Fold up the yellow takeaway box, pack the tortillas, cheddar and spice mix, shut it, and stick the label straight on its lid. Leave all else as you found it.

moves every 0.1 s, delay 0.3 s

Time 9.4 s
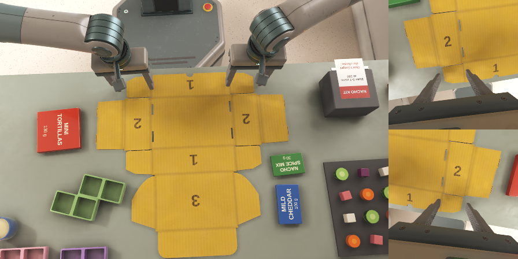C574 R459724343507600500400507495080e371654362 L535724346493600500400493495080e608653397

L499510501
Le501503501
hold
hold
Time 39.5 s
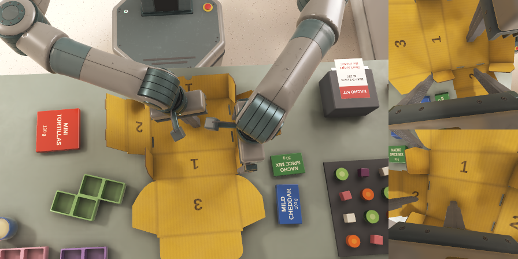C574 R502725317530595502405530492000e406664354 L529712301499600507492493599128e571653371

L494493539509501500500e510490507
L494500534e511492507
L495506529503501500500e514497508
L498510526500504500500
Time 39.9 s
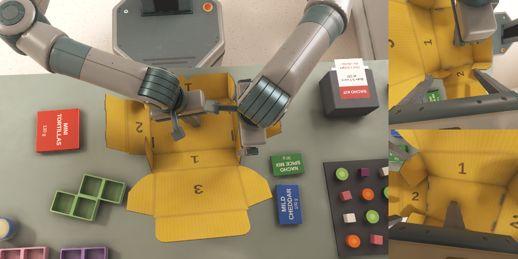C574 R502726317530596502405530492000e406664354 L528705312498599515492485599128e573649373

L499512522497505500500
L500513515493504500500
L500512506494502501500
L500509497498501501500
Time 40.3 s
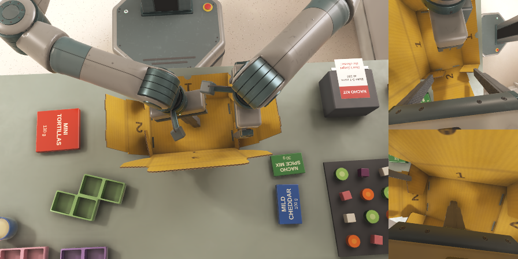C574 R502726317530596502405530492000e406664355 L526705322499599517494483598127e580646377

L500507491502500500480
L499509486503499500500
L499513485502498500460
L499516486498496500500
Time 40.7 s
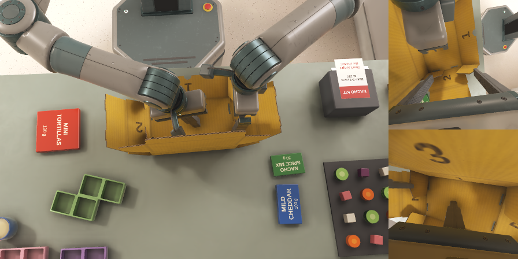C574 R502725317529596501405529492000e406664355 L527707325499600508497492600127e586647380

L499516489495496500481
L500518491495496500500
L500516494495497499484
L500517496496498499500
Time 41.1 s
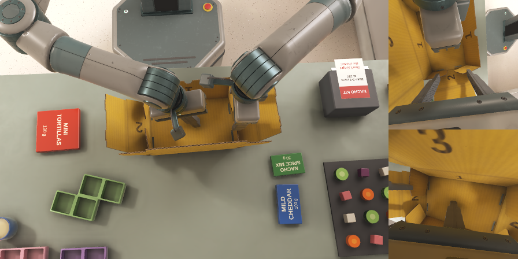C574 R502725317530595501405530492000e406664354 L526708320499600507494493600070e583648378

L500513498497499499495
hold
L500511499500500500500
hold
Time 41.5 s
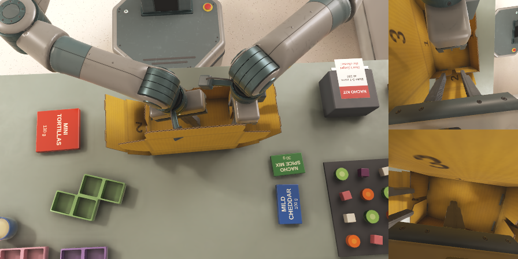C574 R502725317530596501405530492000e406664354 L526709318500600501491499600047e584648379

hold
R494485500
R487460499
R480437498
R474430499500500500513 L501511500
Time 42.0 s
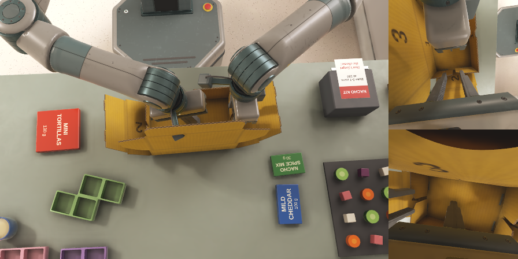C574 R502725317530596501405530492000e406664354 L526710318500600499491501600040e585648379

R460443498
R445459496501500500514
R433473494
R428480494501499500513
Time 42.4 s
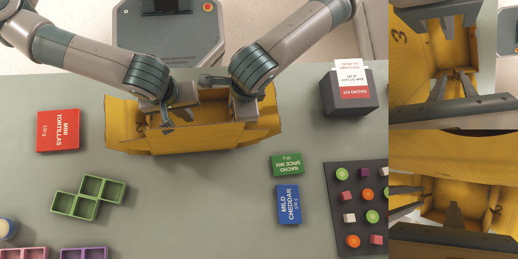C574 R496708317529596501405529492012e402654355 L526710318500600499491501600040e585648379

R427483493
R427483494500499500513e448495517
R427485494e453495517
R427489494500500501510e456498518
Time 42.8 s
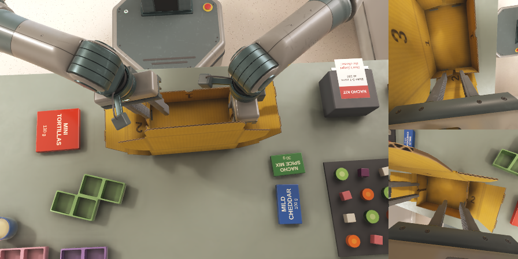C574 R474696315529596502405529492039e385649359 L526710318500600499491501600040e585648379

R432503494501500501500e459507518
R441519494e464515516
R461542496e473525511
R482556498e485529505
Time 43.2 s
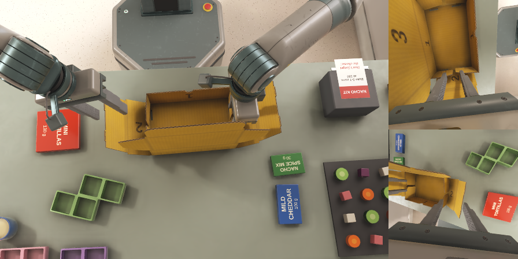C574 R448690313530595502405530491062e366648365 L526710318500600499491501600040e585648380

R505546501 Le498505498
R522522502
R541493503
R553480505
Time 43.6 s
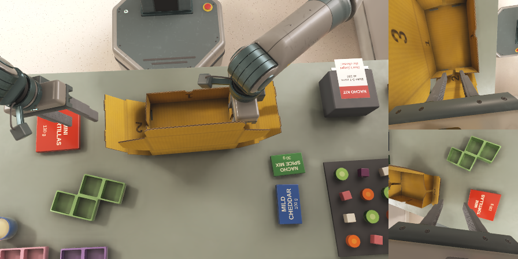C574 R432702311530596502405530492062e355655370 L526710318500600499491501600040e585648380

R558478505
R556485505 L501511500501500500497
R549496505
R543503504
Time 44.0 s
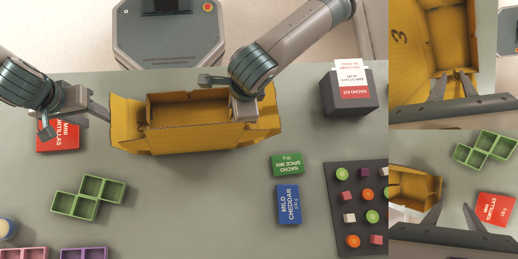C574 R443705312529596502405529492062e362656366 L526710318500600499491501600040e585648380

R537509504499500502500 L501510500501500500497
R531513503499500505500
R524515502499500508500
R517517502499499510500
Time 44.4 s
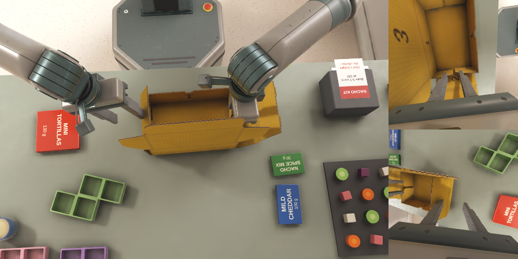C574 R461701314529596502405529492062e374653361 L526710318500600499491501600036e585648379

R509518501499500511500
R503518501499500511500
R497518500499500510500
R494517499499500510494e514498498
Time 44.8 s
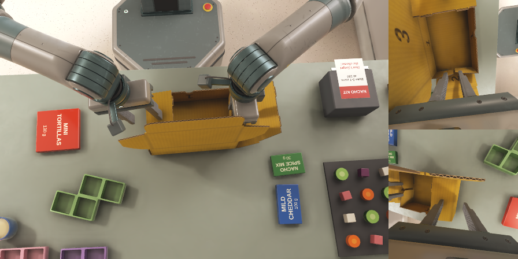C574 R470706315521598501403521491062e385653358 L526710317500600499491501600033e585648380

R492516499499500509500
R493514499499500509485
R497511500
R500508500500500504460
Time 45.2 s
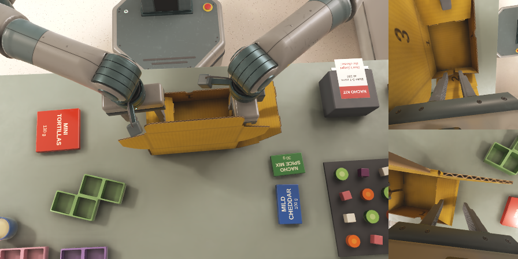C574 R470713315507600500401507491056e393651357 L526710317500600498491502600033e585648380

R501505500500500501460
R499501500500500501486
hold
hold
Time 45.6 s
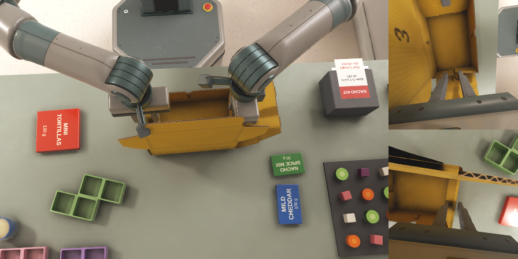C574 R470716315500600500400500491008e396652356 L526710317500600498491502600033e585648380

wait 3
R499501500
hold
hold
L502485506
L506463511502497500505
L512455515503486502500e509479511
L518463516504474505507e515484514
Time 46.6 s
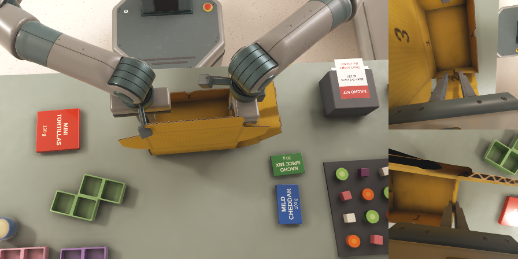C574 R470716315500600500400500491008e396652356 L526710317500600498491502600033e585648380

R500502502 L524477515505466506500e519492515
L527482514506464506504e522495518
L528484514506463506500
L528484513506463506505
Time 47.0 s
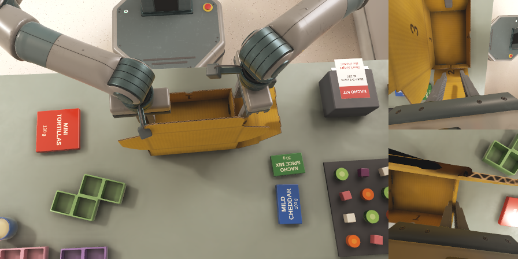C574 R470716314500600500400500491008e396652356 L530698321497600501476498597042e589642383

L529487509505463506500
L530489505505464506504
L531493500505464506500e518502517
L532496496505463506504e517502517
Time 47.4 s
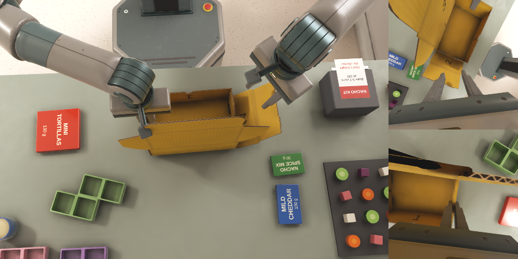C574 R470716315500600500400500491008e396652356 L541692327487599505432488572051e600640393

L533498494505463506500e515504514
L532500492505464506503e514505514
L530509493505468505500
L526521494504473504500
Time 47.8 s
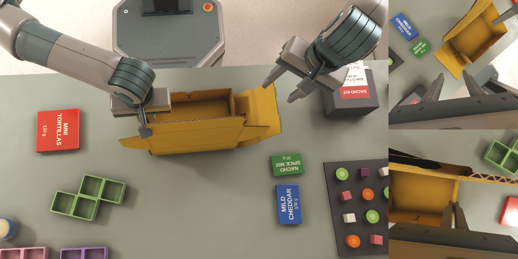C574 R470716315500600499400500491008e396652356 L551690326479598503410479539059e605641398

L517541496502482502500
L507554498
L492544500500498500500
L477521499e494506491
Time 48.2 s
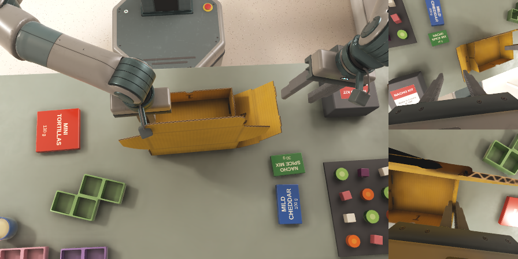C574 R470716315500600499400500491008e396652356 L563693324471596499404471499062e611644403

L459494497
L446479496
L441478496
L444485496
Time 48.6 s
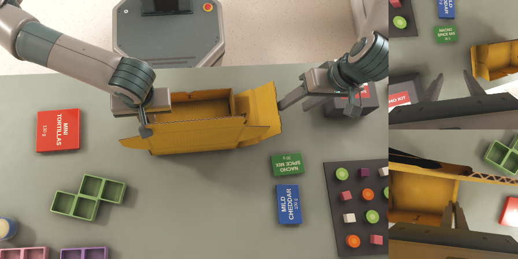C574 R470716315500600499400500491008e396652356 L562708323471596497405470491062e613651404

L451495497e477493478
L456502497500500500500e478495480
L463508498500500498500
L468512498501500495500
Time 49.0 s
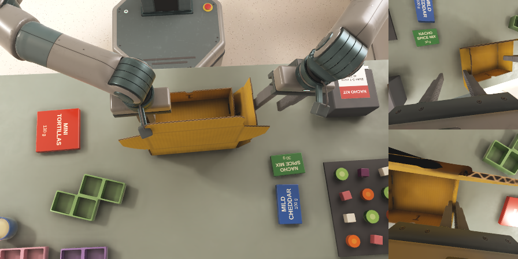C574 R470716315500600499400500491008e396652356 L543702321471596497405471492062e605646396

L476515499501500492500
L482516499501500490500
L490517500501500489500
L497518501501500489500
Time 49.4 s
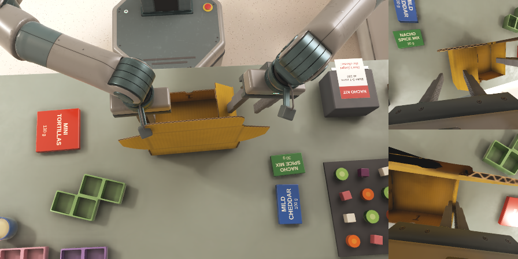C574 R470716315500600499400500491008e396652356 L529704320474596498404474491061e598644390

L503517501501500489500
L506516501501501490493
L507515501501501491500
R499501500500499500510 L508514501500501491484
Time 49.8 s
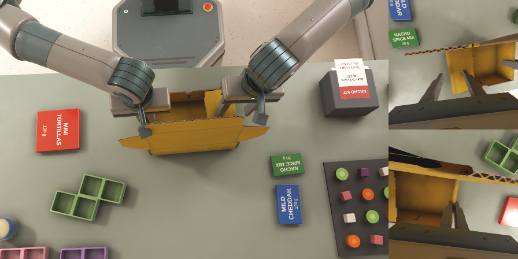C574 R470716315500600499400500491008e396652356 L525709320486599499401486491062e591643384

R496501496496493500500 L512510497496507492500
R492500492493486501503 L515505493493514494500e504498503
R490498491490481503500 L513501493491519494500
R490496493490480504510 L510498495490520494500
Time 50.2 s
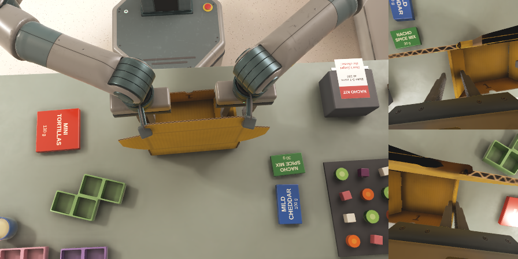C574 R470716315500600499400500491016e396652356 L526715320497600500400497492046e587643382

R489496494489480505500 L508497496490520493500
R489496494490480505513 L507496496491520493504
R488496493490480506500 L509496496491519492500
R491495494490480507513 L507495495491519491508
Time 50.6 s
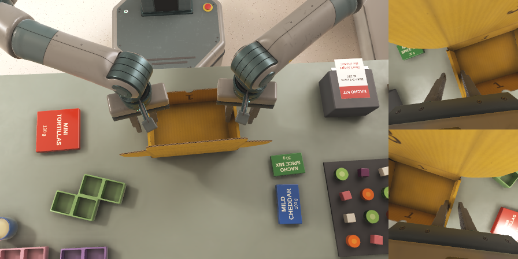C574 R468716312499599489404496471031e392651357 L530716317502599490401504511047e589642384

R492494493489481509500 L509495495491519490500
R495494494489481509507 L506494495492520489507
R495495494490481510500 L506495496492520489500e501494503
R498494496490481510508 L503495496492519488508
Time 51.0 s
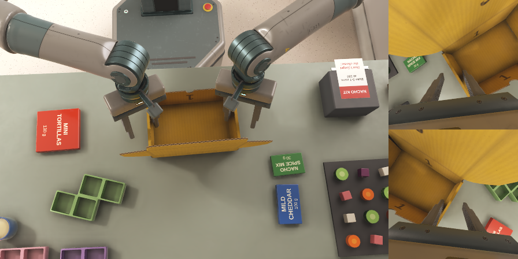C574 R467715309499597475416486448060e389649358 L530715315506597476408515536059e592641386

R498494496490481511500 L503495497492519487500
R501494497490480511500 L500494497492519487503
R501495498490481511500 L500495498492519487500
R502495499490481512506 L499495499493519486500
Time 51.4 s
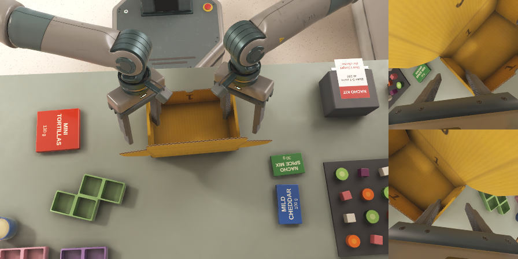C574 R467714308497593465429473435077e388647358 L531714314509594466419527552076e592640387

R502496500490482513500 L499496499493519485500
R503496501491481514500 L497496500493519484500
R504498501493478517500 L496498500495521482500
R505501501494476519500 L495500500498523480503e488491494
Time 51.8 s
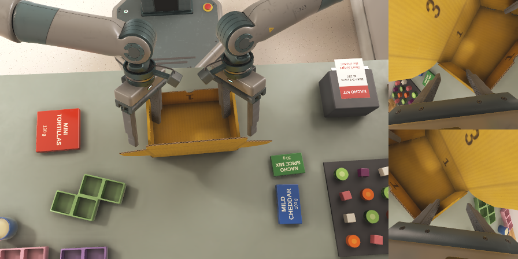C574 R469712307496588453450457425084e389644359 L529712313512588454437543565080e592638387

R503506501497481517500 L497506500500519483500e488494493
R499511500499488512500 L500512500501513488500
R496518499500494508500 L503518500
R494522499 L506521500
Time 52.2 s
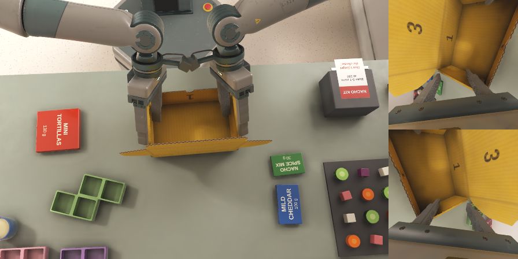C574 R473711307495582442482442420083e394640359 L525711312515582444469558575083e589635385

R493522499 L506518500
R493522499 L506520501502500497500
L506521501
R493521499
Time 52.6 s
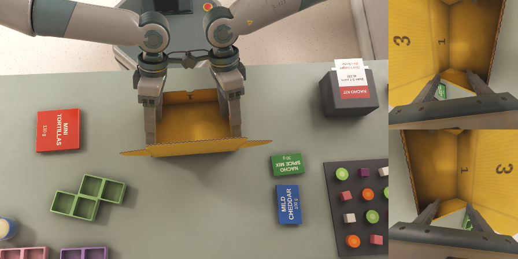C574 R474714308494580441492441420083e395641358 L524714312516580442478560577083e588636384

R493520499
hold
L506519501
hold
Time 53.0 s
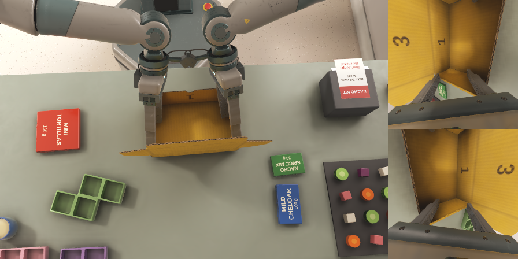C574 R474714308494578437493437423085e396642358 L524714312517578440479563575085e587637384

hold
hold
hold
hold
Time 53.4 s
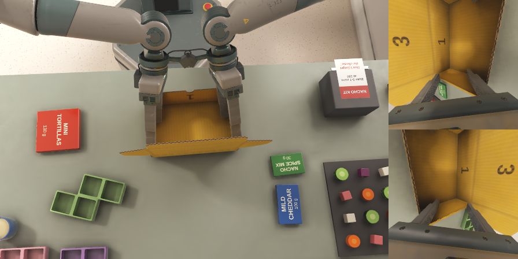C574 R474714308494577437493437423086e396642358 L524714312517577439479563574085e587638384

hold
hold
hold
hold
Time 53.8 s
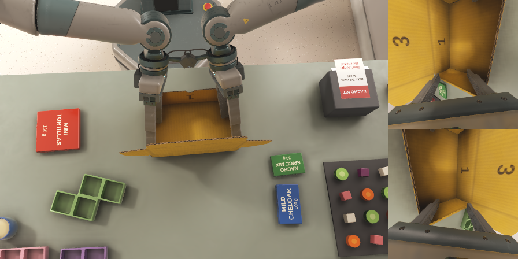C574 R474714308494577437493437423086e396642358 L524714312517577439479563574085e587638384

hold
hold
hold
hold
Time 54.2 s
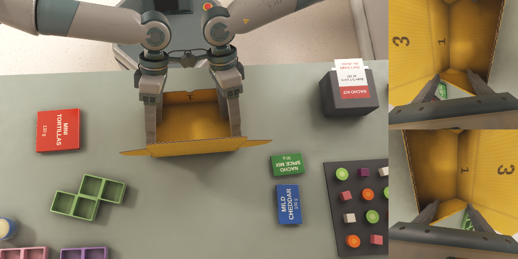C574 R474714308494577437493437423086e396642358 L524714312517577439479563574085e587638384

hold
hold
hold
hold
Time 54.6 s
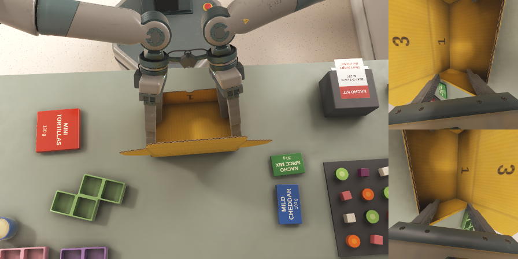C574 R474715308494577437493437423086e396642358 L524714312517577439479563574085e587638384

hold
hold
hold
hold
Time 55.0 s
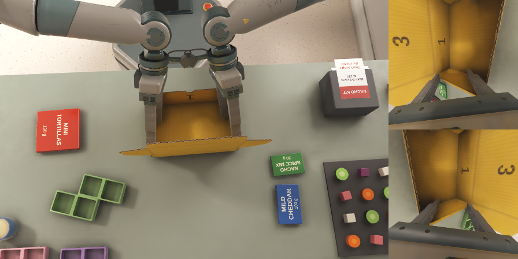C574 R474715308494577437493437423086e396642358 L524714312517577439479563574085e587638384

hold
hold
hold
hold
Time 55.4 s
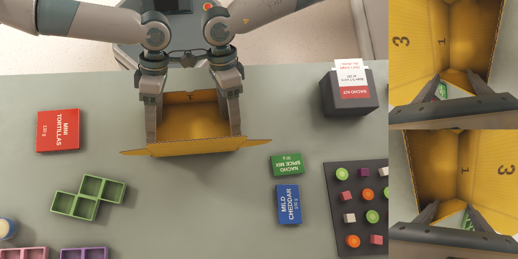C574 R474715308494577437493437423086e396642358 L524714312517577439479563575085e587638384

hold
hold
hold
hold
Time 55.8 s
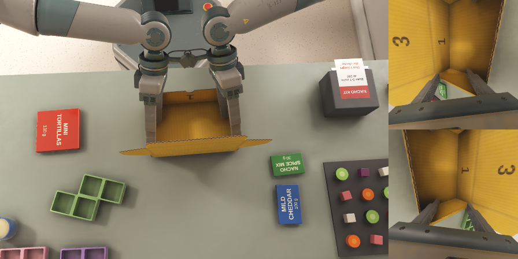C574 R474715308494577437493437423086e396642358 L524714312517577439479563575085e587638384

hold
R493520499 L506522501
R493523499 L506526501
R493525499 L506528501
R493526499 L506530501
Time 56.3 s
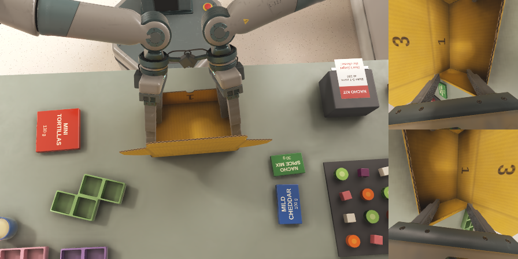C574 R474715308494577437493437423086e396642358 L524714312517577439479563574085e587638384

L506531501
hold
R493526499
hold
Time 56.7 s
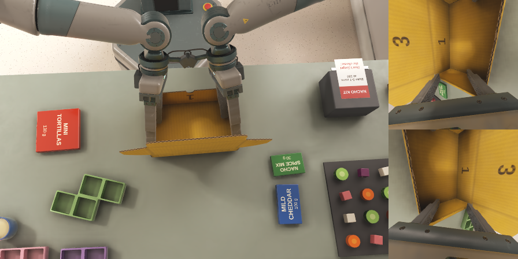C574 R474715308494577437493437423086e396643358 L524714312517577438479564574085e587638383

hold
L505514501
L503501501
L503497498e498491502
